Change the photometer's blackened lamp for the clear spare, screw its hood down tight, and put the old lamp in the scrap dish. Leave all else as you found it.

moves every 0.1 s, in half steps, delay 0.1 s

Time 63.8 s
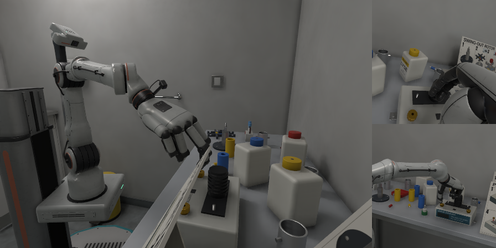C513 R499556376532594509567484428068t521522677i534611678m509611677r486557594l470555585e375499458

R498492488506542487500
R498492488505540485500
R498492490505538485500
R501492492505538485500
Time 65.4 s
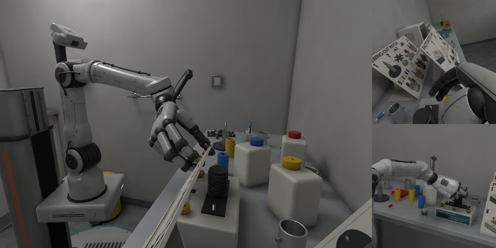C513 R507549363568564466455500411068t521522677i534611678m509611677r486557594l470555585e379499453

R500500500
R504508499500498500500
R509518496
R517530493500498500500
R521540490
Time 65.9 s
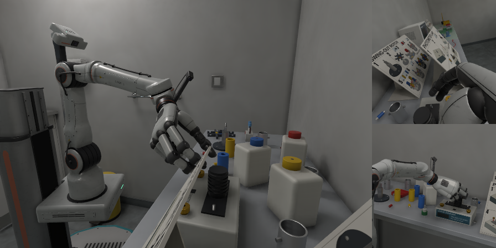C513 R508551362569565466456500410068t521522677i534611678m509611677r486557594l470555585e382499452

R521536490500498498500
R519524491
R515516493
R511512496
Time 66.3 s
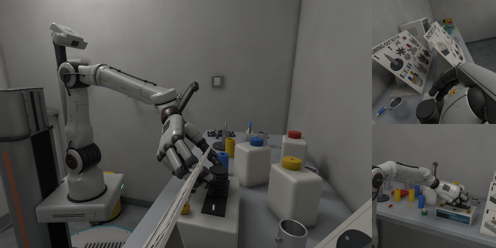C513 R513559360569564467457500410068t521522677i534611678m509611677r486557594l470555585e387499450

R506504497
hold
hold
hold
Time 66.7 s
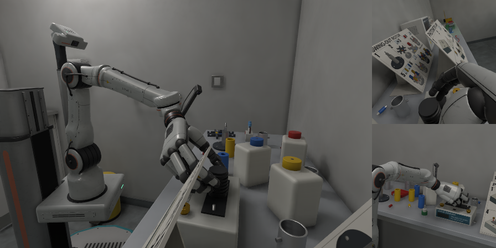C513 R515560359569564467457500410068t521522677i534611678m509611677r486557594l470555585e388499450

Rt500505500i500495500m500496500
hold
Rt500505499i500495500m500496500
Rt500505500i500495500m500496501
Ri500495500m500496500
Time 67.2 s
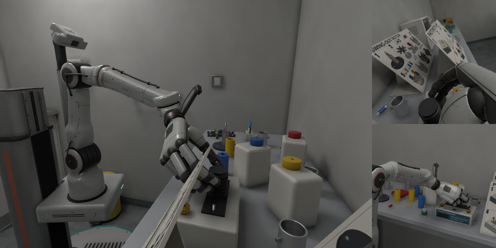C513 R515560360569564467457500410056t522528676i534605678m509606678r486557594l470555585e388499450

Rt500503500i500495500m500495500
Rt500504500i500495500m500495500
Rt500504500i500495500m500495500
Rt500499500i500495500m500495500
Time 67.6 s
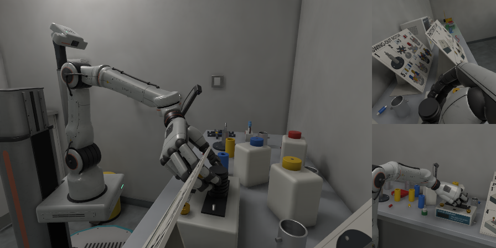C513 R515560360569564467457500410047t522531677i534599678m509600678r486557594l470555585e388499450

Ri500501500m500495500
Rt500501500i500499500m499500500
Rt500512498i499496499m500498499r500500498l500501498
Rt501521496i499490498m500493497r500500496l501500496
Rt502527494i498487497m500488496r500500496l501501496
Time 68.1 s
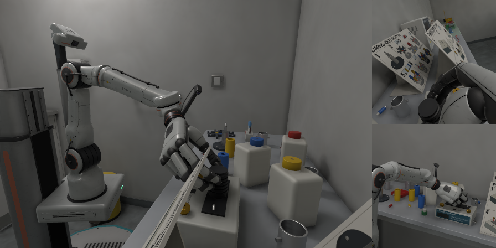C513 R515560360569564467457500410044t521532677i534598678m509598678r486557593l470556584e388499450

R498490500t502524494r500500496l501501496
R498476500t502525494i498487497m499487496r500500496l501501496
R500460500r500500496
R500448500r500501496l500501497
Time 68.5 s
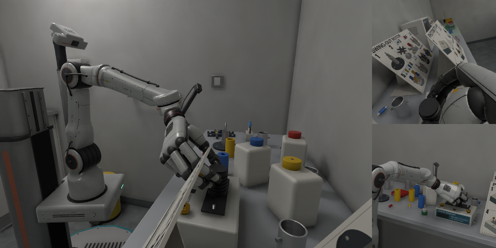C513 R515557359569564467457500410042t521533676i533597678m509597677r486557587l470557578e387499450

R498440500m500488496r500501496l500501497
R498436500
R497440507r499501496l500501497
R497450515
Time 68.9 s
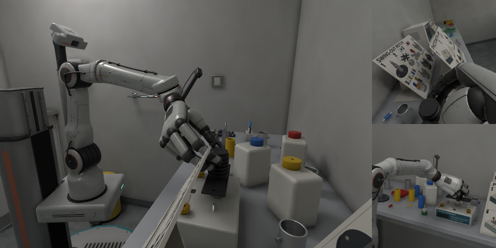C513 R514544360569564467457500410042t521533676i533597678m509597678r486558583l470558575e386499451

R494470536
R490496569r500502498l500501499
R488512590
R485518596
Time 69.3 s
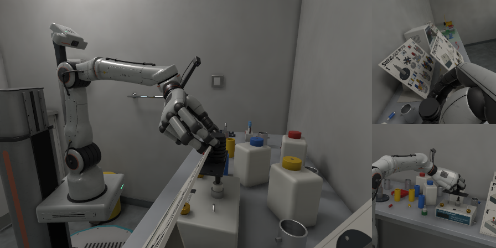C513 R513540368569564467457500410042t521533676i533597678m509597678r486559581l469559573e382499453

R485518596500498500500
R487518596
R487520596
R487520596
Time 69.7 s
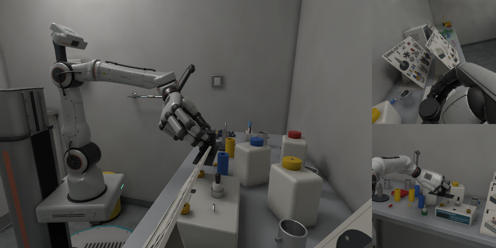C513 R510543389570563466457499410042t521533676i533597678m509597678r486560580l469560572e375499454

R487520596
R487518594
R487518596
R487520596
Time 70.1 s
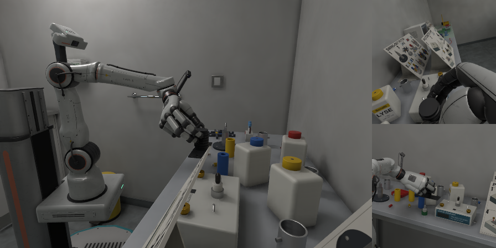C513 R507548411570563466457499410042t521533676i533597678m509597678r486560580l469560572e372499452

R488524592502496502500
R489528585
R490542571
R493564552
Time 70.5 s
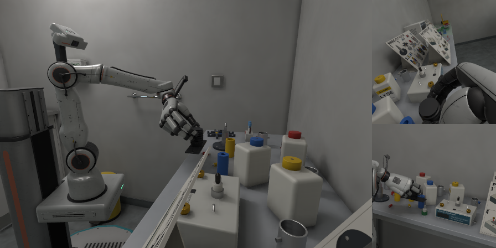C513 R504554433570564467458500409042t521533676i533597678m509597678r486560580l469560572e376499451

R496578533
R497576519
R497564509
R496546503
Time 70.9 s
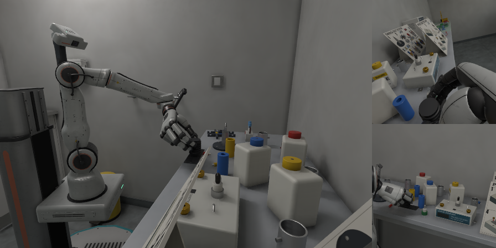C513 R504570440570564467458500409042t521533676i533597678m509597678r486560580l469560572e381499454

R496532501
R498522500
R500510498
R500502498
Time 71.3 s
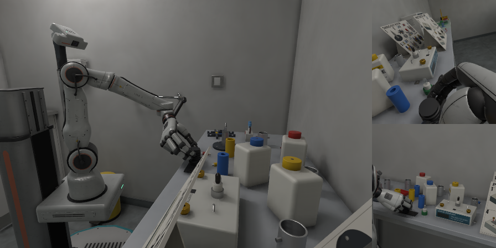C513 R503577440570564468458500409042t521533676i533597678m509597678r486560580l469560572e383499454

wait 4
R500500498
hold
hold
R500498498t502519496i499490498m499491498r500501499
Rt500506499i500497499m500497499r500501500
Rt500499500i500501500m500501500r500499500
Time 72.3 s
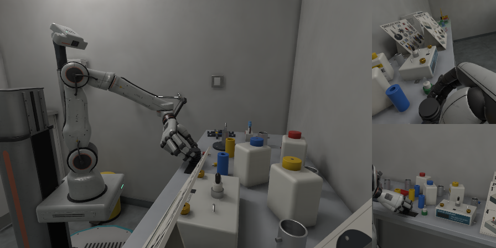C513 R504577440570564468458500409044t521532677i534598678m509597678r486560580l469560572e383499454

R498498498t500499500i500501500r500499500
Rt500499500i500502500m500502500
R498496500t500498500i500502500m500502500
R491486504t500495500i500506500m500507500r500500502l500499502
R481474506t500495500i500506500m500507500r500499502l500500504
R469464508500498502500t500497500i500505500r500498508l501497507
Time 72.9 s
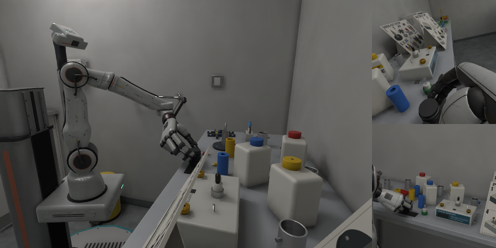C513 R503576440570564468458500409050t521529677i534601678m509601678r486560580l469559573e382499454

R457458508501496506500l500498504
R442466492504492513500t500501500l501497507
R439478468506490523500r500500503l501499505
R466482435506490523500r500500503l501499504
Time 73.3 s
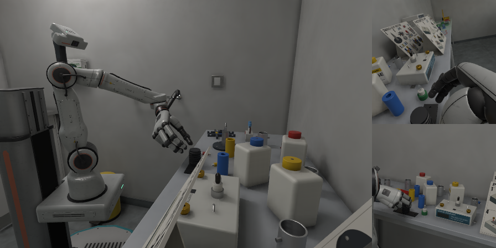C513 R491568440566570473463499407058t521526677i534606678m509606678r486557588l469556581e366500447

R500480409505492517500r500500503l501500502
R517478393505494515500r499500503
R523476390503494516500r499500503
R523476390502494514500
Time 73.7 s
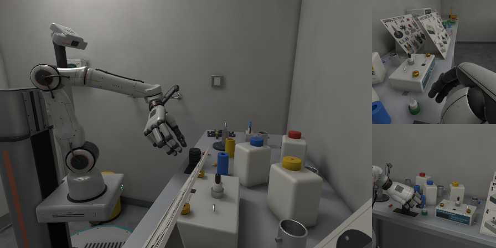C513 R491564421557580481470499405058t521527677i534606678m509606678r486557592l470556584e360501451

R521478393502494514500
R523476390501494514500r500500501
R525476390500494512500
R523478392500494512500
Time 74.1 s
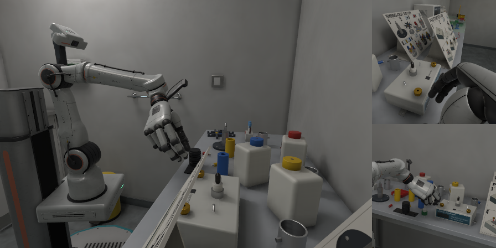C513 R495560398548587487477499403058t521527677i534606678m509606678r486557593l470556584e368500456

R523478392501494514500
R525478394501496514500
R532480395501494514500
R551484410501492516500
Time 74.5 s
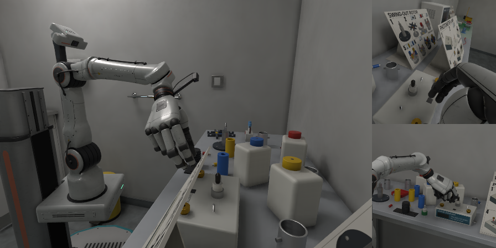C513 R500555375538592492482499402058t521527677i534606678m509606678r486557594l470556584e384499451

R568488425503492518500
R564494448502492514500
R547498469500494510500
R524496487
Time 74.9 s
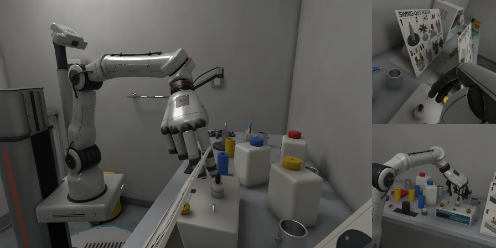C513 R512553360527596498489501401058t521527677i534606678m509606678r486557594l470556584e404503441

R508498497
hold
hold
hold
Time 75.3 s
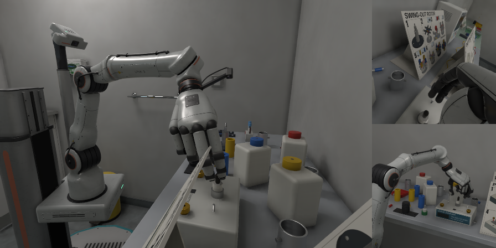C513 R514553359526597497489500401058t521527677i534606678m509606678r486557594l470556584e405503441

hold
hold
R498496502
hold
hold
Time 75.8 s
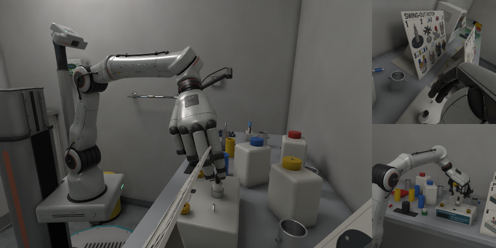C513 R514553359526597497489500401058t521527677i534606678m509606678r486557594l470556584e404503441

hold
R498508500t500505500i500495500m500495500
R498520502
R500532502t500505500i500495500m500495500
R500540502t500504500i500496500m500496500
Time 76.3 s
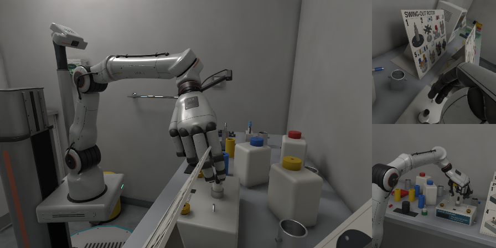C513 R514556360526597497489500401049t521531677i534601678m509602678r486557594l470556584e404503441

R500538502t501505499m500497499r500500499
R502528502t500501500m500498500r501500500
R502518502t500505499i500497499m500497499r500500499
R502514500t501512498i499493499m500494499r500500496l500501497
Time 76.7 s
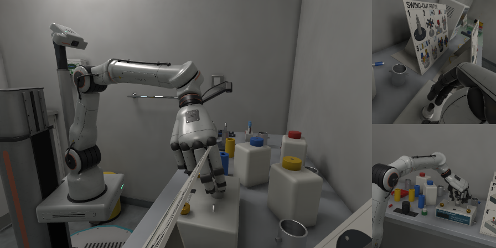C513 R515564360526597497489500401042t521535676i534598678m509598677r486557593l470556584e405503441

Rt500499500i500501500m500500501r500500501l500500501
Rt500496501i500503501m500502501l500500501
R498498502
Ri500501500
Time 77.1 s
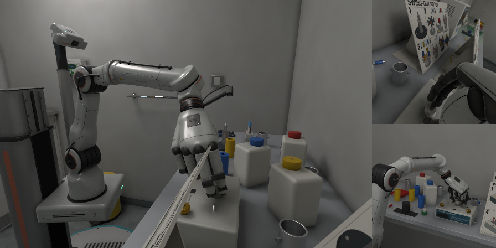C513 R516565360526597497489500401040t522536676i533598678m509597678r486557594l470556585e405503441

hold
hold
Rt500506500i500495500m500495500
hold
Rm500495500
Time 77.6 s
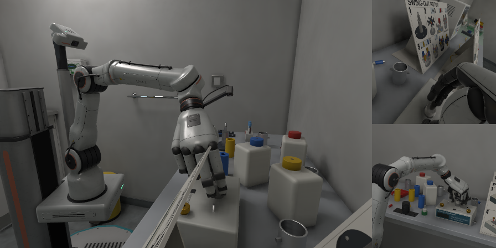C513 R516565360526597497489500401033t522539677i533594678m509594678r486557594l470556585e405503441

Rt500504500i500495500m500495500
Rt500504500i500495500m500495500
Rt500504500i500495500m500495500
Rt500504500i500495500m500495500
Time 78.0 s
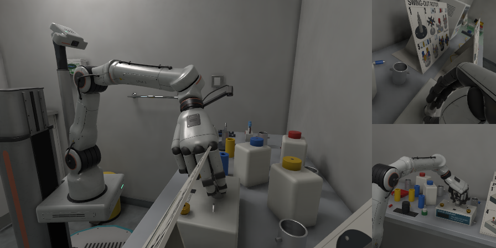C513 R516565360526597497489500401023t522544677i533589678m509589678r486557594l470556585e405503441

Rt500504500i500495500m500495500
Rt499504500i500495500m500500499
Rt500502499i500499499m500498498r500500499
Rt501507498i499497499m500496498r500500497l500500498
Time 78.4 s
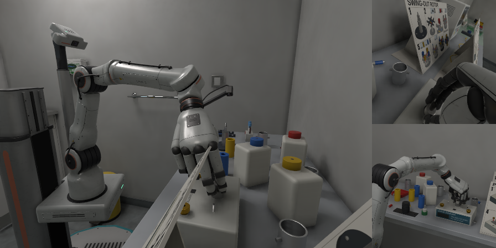C513 R516565360526597497489500401019t521546677i534586679m509588678r486557594l470556585e405503441

Rt501510497i499495498m500493498r500500496l501500496
R498494500t501508498i499495499m500494499r500500496l501501496
R498482502t501508498i499494498m500494498r500500496l501501496
R500470502t501509497m499493497r499500496l501501496
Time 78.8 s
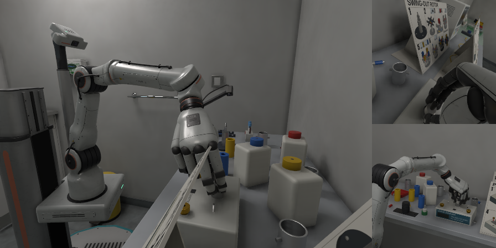C513 R515564360526597497489500401017t521548676i534586678m509586678r486557589l470557580e405503441

R500460502500500500500t502510497i499493498r499500496
R504456511500498500500t502511497i499493498r500501496l500501497
R514452530500492500500r500501496l500501497
R525450550500488500500m500496499r500501496l500501497
